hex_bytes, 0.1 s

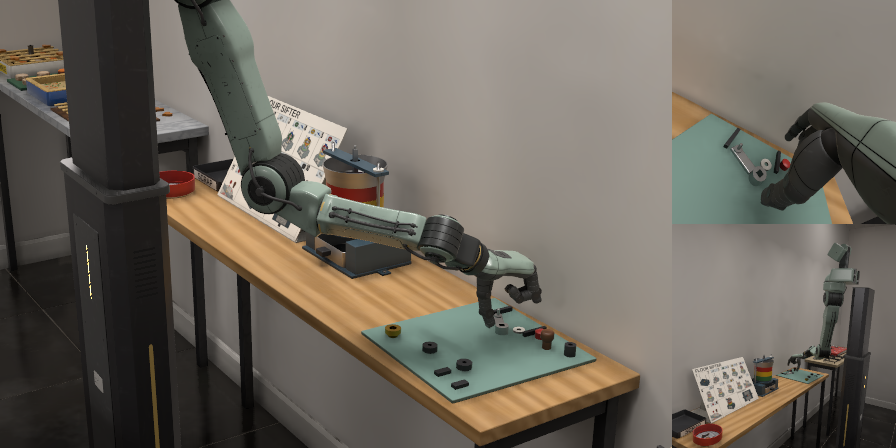R 344 898 1959, 24 96 16, 88 -29 39, 60, tips 20 2 149, 19 110 150, 8 53 89, -14 48 80. Base. Camera 966, 0 35 94, 100 0 0

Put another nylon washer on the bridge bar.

8037DD80D83A7F176E95980081F7ED8007D27E9800800800800800800800800800
